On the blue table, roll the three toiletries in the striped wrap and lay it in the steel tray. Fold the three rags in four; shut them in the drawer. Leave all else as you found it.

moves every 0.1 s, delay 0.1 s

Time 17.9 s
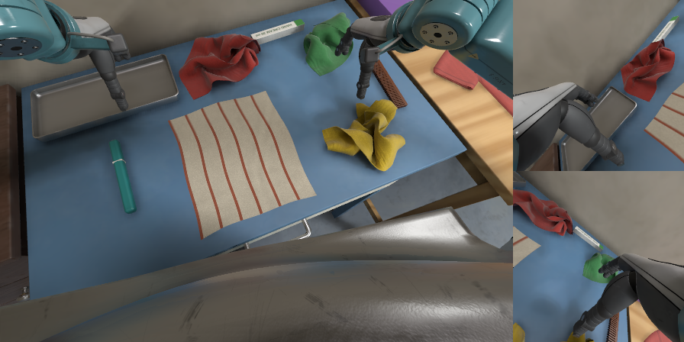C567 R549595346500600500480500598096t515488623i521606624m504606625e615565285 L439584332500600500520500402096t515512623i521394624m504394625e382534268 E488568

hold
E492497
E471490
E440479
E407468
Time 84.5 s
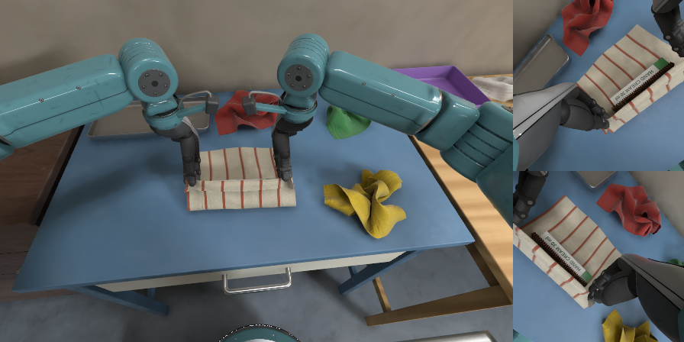C554 R515604325506578438493562578000t515538626i522549625m504547626e579560305 L467603321506578438507438422000t517459626i524449626m504453625e405551290 E494554

R499517516494500499500 L498516516494500500500
R499514512496500499500 L499514512496500500500
R499510508497500500500 L499511509497500500500
R500505504
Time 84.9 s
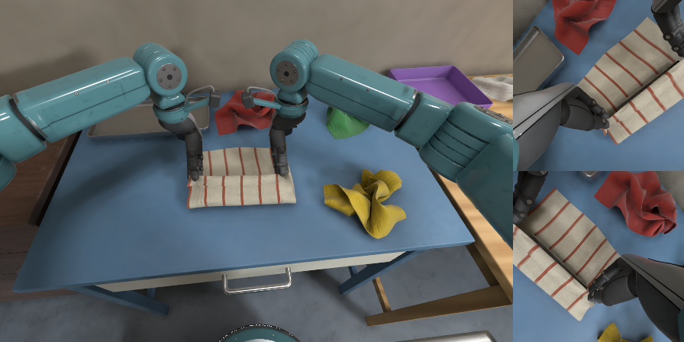C554 R514610331507572431493570571000t515538626i522549625m504547626e573561306 L466609328506572431506430429000t517459626i524449626m504453625e412553292 E494554

hold
L500500500
R500500500
Lt500479492
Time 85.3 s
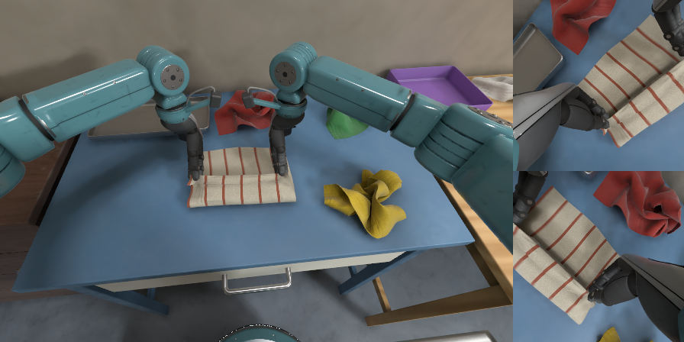C554 R514611332506571430493571570000t515538626i522549625m504547626e572561306 L466610329506571430506429429000t517459626i524449626m504453625e414554293 E494554

R500500501t501509497i499498499m500502499 Lt500486495i496508497m500500499
R499499501500500499500t500498498i499509501m500511500 L500499501t499501498i498496499m500490500
R499498501t500491499i499514501m500514501 Lt499511499i498487500m500483501
R500498501t500488500i500515501m500515500 L500499501t500513499i499484500m500485500
R500499501500501500500i500509499 L500499501i499489499m500490500
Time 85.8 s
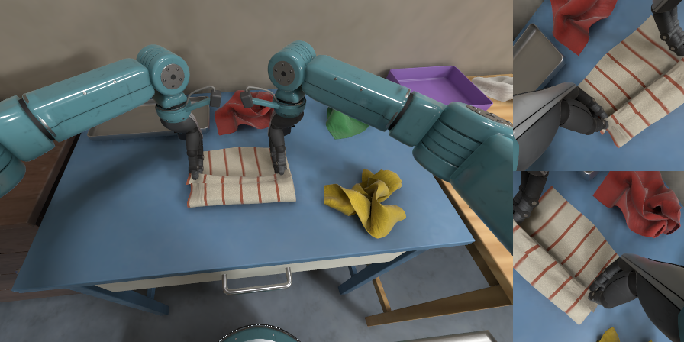C554 R514611333507571430493571571004t515537624i521556626m504556626e571561306 L466610329506571430507430429002t515461625i522444626m504444625e414554293 E494554

R500499501i500504499 Li500497500m500496500
R500499501t500499500m500501500 L500499501m500499500
R500498501 Li500501500
R500498501 L500499501500500499500
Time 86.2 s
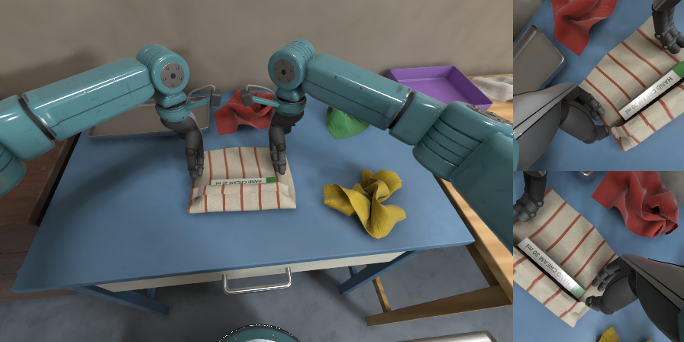C554 R514610333506571430494571571022t515528625i521565625m504566625e571561306 L466610330506571430507430429022t515472624i521434626m504434625e414553293 E494554

R500499501
R500499502 L499499502
R500498503 L499499503
R499498506501500500500 L500499506501500500500
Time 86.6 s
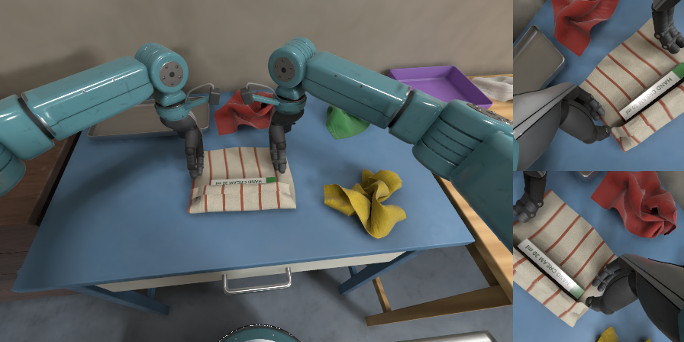C554 R514610334506571430494571571022t515528625i521566625m504565625e571560306 L466609330507571430506429429022t515472624i521435625m504434625e414553293 E494554

R499499508502500500500 L500498509502500500500
R499499510502500500500 L499498510502500501500
R499498511502500500500 L498498510502500501500
R499498511502500500500 L499498510502500500500
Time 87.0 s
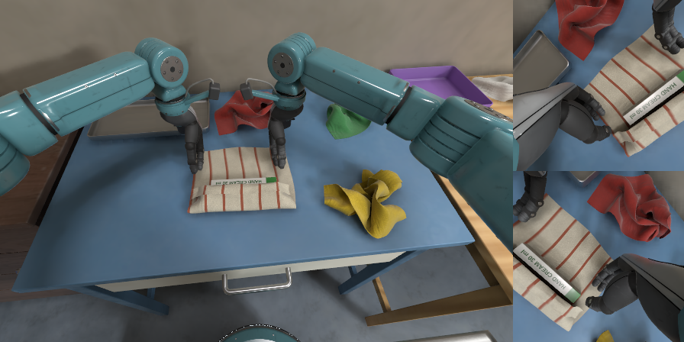C554 R514609337506572431494569572022t515528625i521566625m504565625e569559307 L466609334506572431506431428022t515472624i521435625m504434625e416553294 E494554

R499497510503500500500 L499497511503500500500
R500493509507500501500 L498494509506500501500
R502488508511500501500 L497489507510500501500
R504484506514500501500 L495485505514500501500e480488494
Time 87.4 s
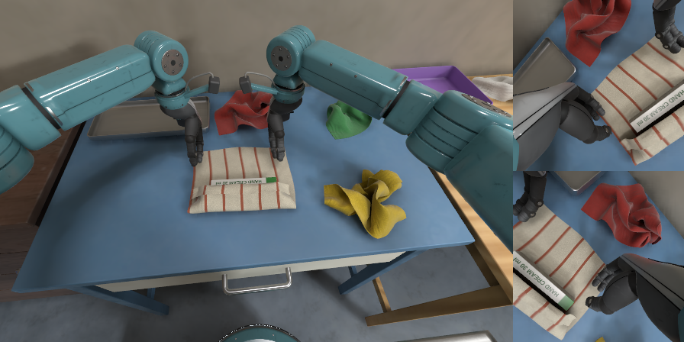C554 R513607341506576435494565576022t515528625i521566625m504565625e568558307 L465607338506576435507435425022t515472624i521435625m504434625e417551294 E494554

R504483504514500502500 L495484504515500501500
R502489502509500501500 L497490502510500501500
L499497501
hold
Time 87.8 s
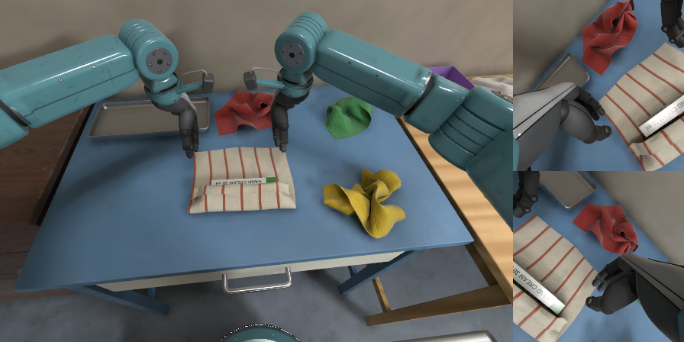C554 R515602344505586450493550586022t515528625i521566625m504565625e575556307 L463602341505587450507450414022t515472624i521435625m504434625e410548293 E494554

hold
R499499498502500501500t500498500i500502500m500503500 L499499498501500500500t500503500i500497500m500497500
R497499496503500501500t500492500i500508500m500508500 L498498497502500500500t500508500i500491500m500491500
R495498494504500500500t500487500i500513500m500513500e504498500 L496498496504500500500t500513500i500486500m500486500
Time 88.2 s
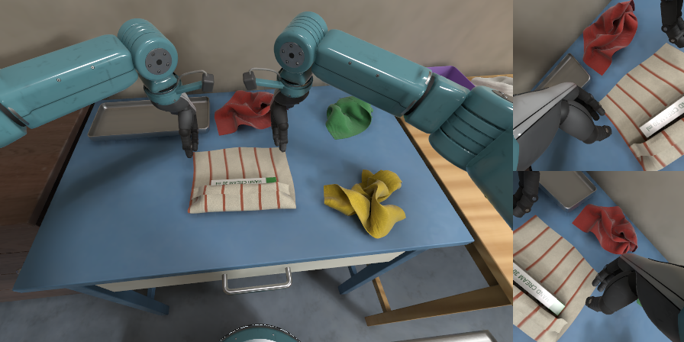C554 R514602344504587451493549587023t515528625i521566625m504566625e575556307 L463602340504587451508451413024t515473624i521434625m504434625e409548292 E494554

R494498492505500500500t500483500i500516500m500516500 L495498496505500500500t500511500
R493497491506500501500t500482500i500517500m500517500 L495497495506500501500
R493497490507500501500t500482500i500517500m500518500 L495497495506500501500t500503500
R492497490507500501500t500482500i500517500m500518500 L494497495506500501500i500499500
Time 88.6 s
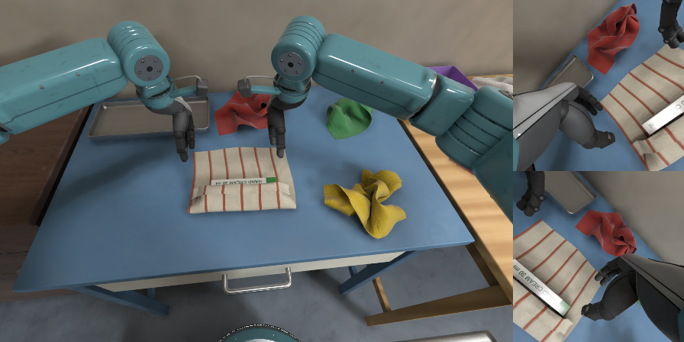C554 R512601341504590458492543590059t515510625i521584625m504584625e577556306 L461601339504590457508457410049t515485624i521421625m504420625e405547290 E494554

R492498490506500501500t500483498i500515499m500517500 L494498495505500500500
R493498491506500501500 L495498495505500500500
R493497491506500500500i500504499 L495497494506500500500
R493497491506500500500 L495497494506500501500
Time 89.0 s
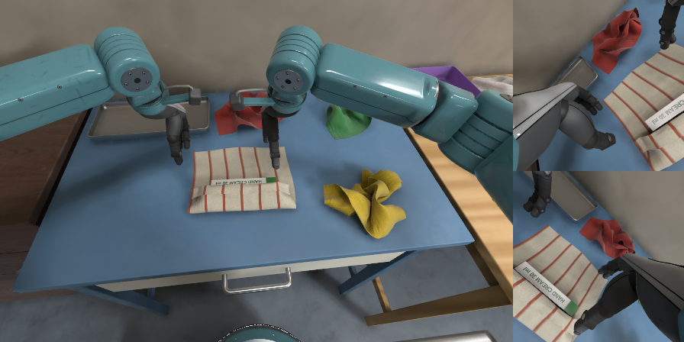C554 R509600337502594467492533594096t515489623i521604625m504605626e578557306 L459600337503594465508465407051t515486624i521420625m504420625e400547287 E494554

R492497490506499501500 L495497495505500501500
R493498490506499501500 L495498495505500500500
R493498491506500501500 L494498495506500500500
R492498491506500501500 L494497495506500501500
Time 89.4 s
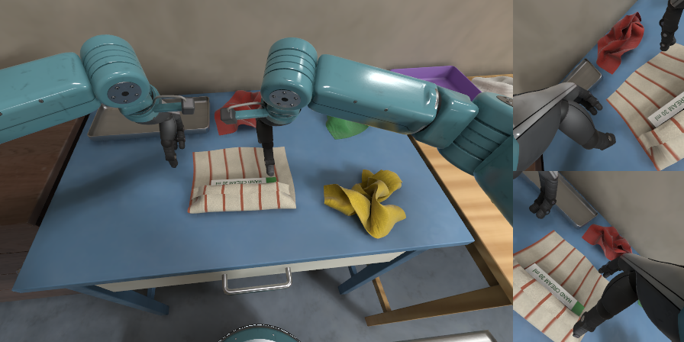C554 R505599334502597476491524597096t515488623i521606624m504607626e578557306 L456599335503596473508473404051t515486624i521420625m504420625e395547284 E494554

R493498491506500500500 L495497495505500501500
R494499491506500500500 L495498494505500501500
R494501491506500500500 L494499494506500501500
R495503491506500501500 L495499493506500500500
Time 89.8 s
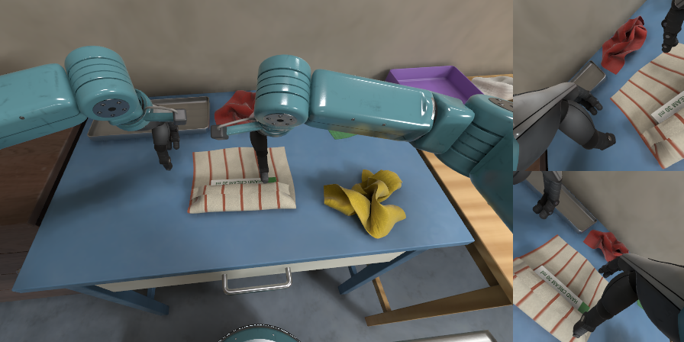C554 R502598330501599485491515598096t515488623i521606624m504607626e576558306 L454598333502598481509481402051t515486624i521420625m504420625e391547281 E494554

R496504492506500501500 L495500493505500500500
R497505492506500500500 L495500493505500501500
R496505492506500500500e498501500 L495500493506500501500
R496505492506500501500 L495500493506500500500
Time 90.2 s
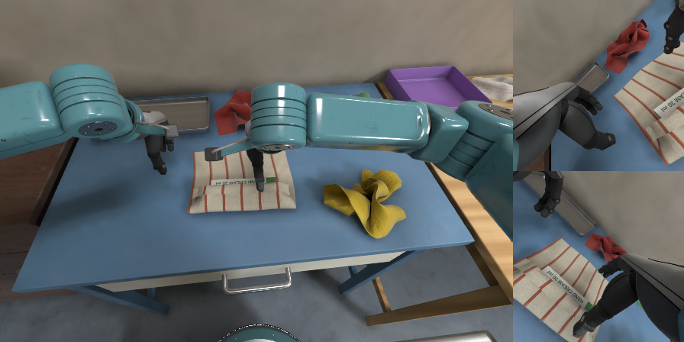C554 R500600327500600494491506599096t515488623i521606624m504607626e575560305 L452598330501599490509490401051t515486624i521420625m504420625e388548277 E494554

R497504493507500501500 L495500493506500500500
R497505492506500500500 L495501493505500501500
R496505492506500500500 L495501493505500501500
R496505492506500501500 L494500493506500500500
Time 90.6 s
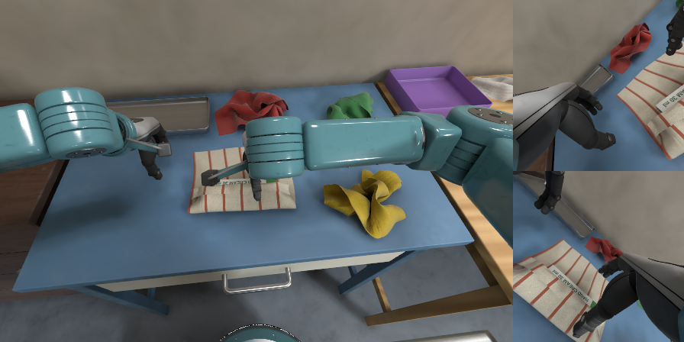C554 R499602324500600503491497600096t515488623i521606624m504607626e574562305 L450598328500600499509499400051t515486624i521420625m504420625e384549274 E494554

R497505492506500501500 L495500493506500500500e492498491
R497506493505500500500 L496500493505500501500
R498507495504500500500 L497500495504500501500
R499509497 L497501496503500500500
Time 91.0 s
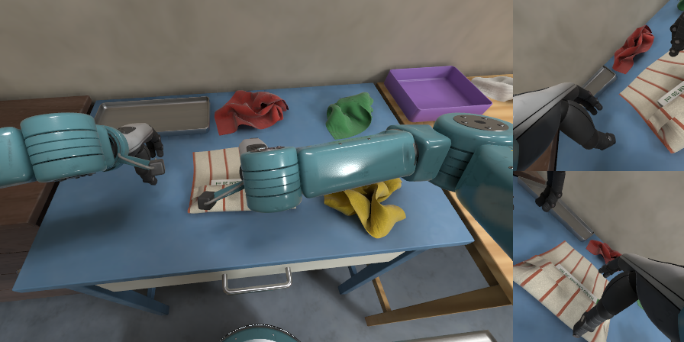C554 R497604321499599512491488599096t515488623i521606624m504607626e572564305 L448598325500600507509507401051t515486624i521420625m504420625e381548270 E494554

R500511499 L498502497502500500500
R500512500 L498502498502500500500
R500512500 L498502498
R500511500 L499501498502500500500
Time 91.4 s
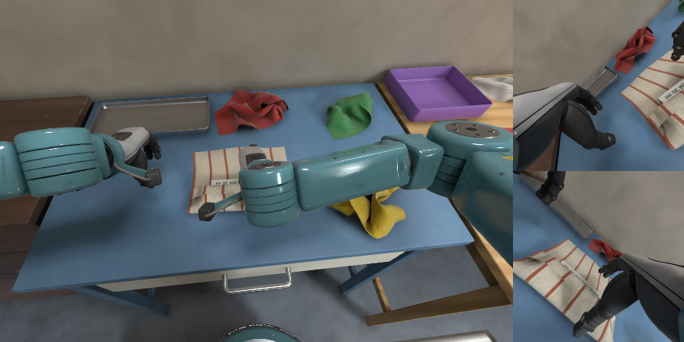C554 R497608321499599514491486599096t515488623i521606624m504607626e572567304 L447598324500599511509511401051t515486624i521420625m504420625e380549268 E494554

R500511500 L499501498
R500509500 L499501499501500501500
R500507500 L499501499501500501500
hold
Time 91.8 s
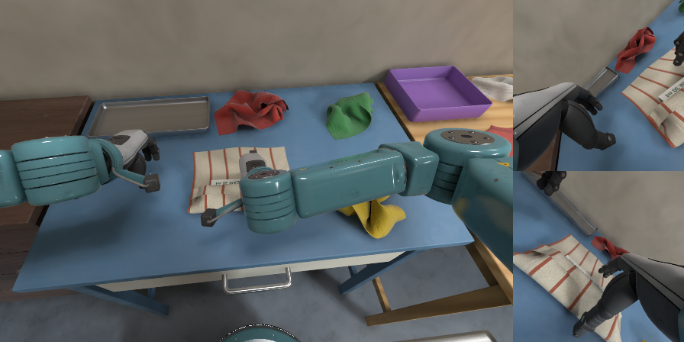C554 R497613321499599514491486599096t515488623i521606624m504607626e572569303 L446599323499599513509513401051t515486624i521420625m504420625e379550267 E494554

hold
hold
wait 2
R500499501
Re500496502
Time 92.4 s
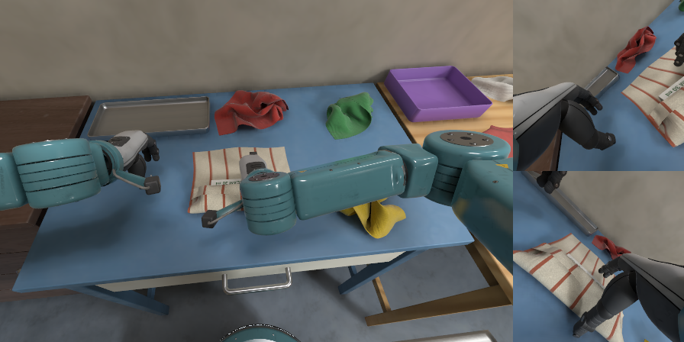C554 R497614321499599514491486599096t515488623i521606624m504607626e572569302 L446599323499599514509514401051t515486624i521420625m504420625e379550267 E494554

hold
hold
hold
Rt500505501i500496501m500495499
R499501500499500500500
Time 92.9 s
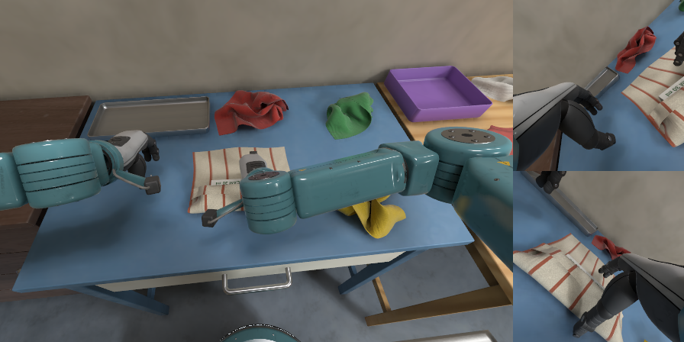C554 R497614321499599514491486599096t515488623i521605624m504606626e572568303 L446599323499599514509514401051t515486624i521420625m504420625e379550267 E494554

Rt500506501i500495501m500495500
R499501501498500500500t500507500i500494500m500494500
R499501501t500506500m500494500
R500501501499500500500t500506500i500496500m500494500
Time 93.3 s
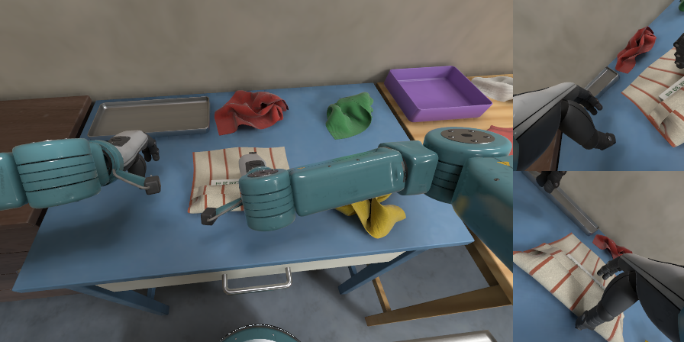C554 R497614321499599512491488599086t515497624i521597626m504598625e572568303 L446599323499599514509514401051t515486624i521420625m504420625e379550267 E494554

R500501500499500500500t500506500i500495500m500494500
R500501501498500500500t500506500i500495500m500494500
Rt500506500i500496500m500495500
R500501501499500500500t500506500i500495500m500495500
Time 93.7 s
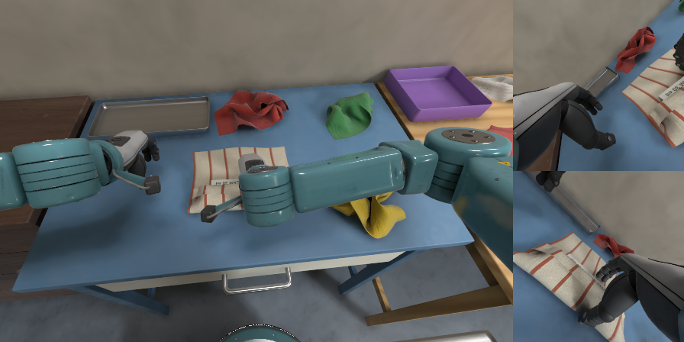C554 R497614321499600510491490599072t515504624i521591625m504591625e572568303 L446599323499599514509514401051t515486624i521420625m504420625e379550267 E494554

R500500501499500500500t500506500i500495500m500495500
R500500501498500499500t500505500i500495500m500495500
Rt500505500i500495500m500495500
R500500500499500500500t500505500i500495500m500495500
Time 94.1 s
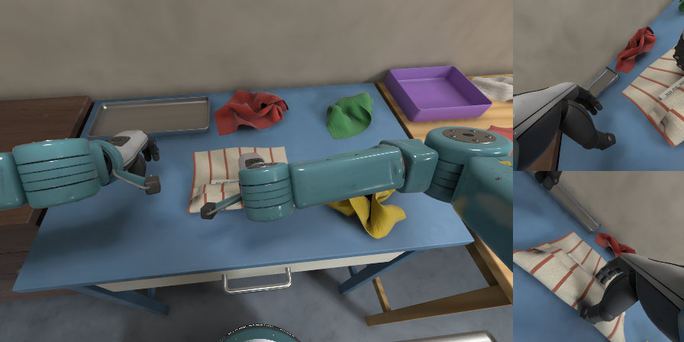C554 R497615321500600507491493599060t515510624i521585625m504585625e572568303 L446599323499599514509514401051t515486624i521420625m504420625e379550267 E494554

R500500501499500500500t500504500i500495500m500495500
R500501501498500500500t500504500i500495500m500495500
Rt500504500i500495500m500495500
R500501500499500500500t500504500i500495500m500499500
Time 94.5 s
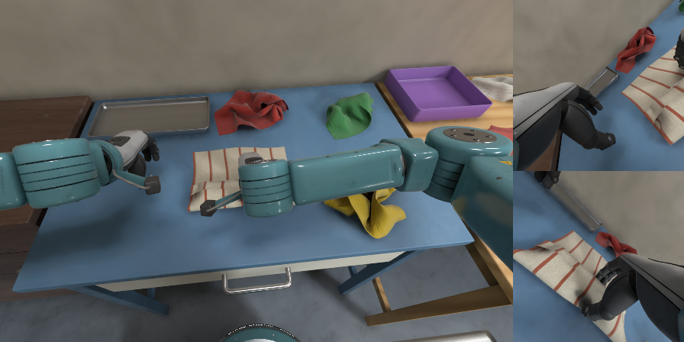C554 R497615322499600506491494599050t515514624i521579625m504579625e572568303 L446599323499599514509514401051t515486624i521420625m504420625e379550267 E494554

R500500500498500500500i501500500m500501500
Ri500501500
R500501501t500505500
hold
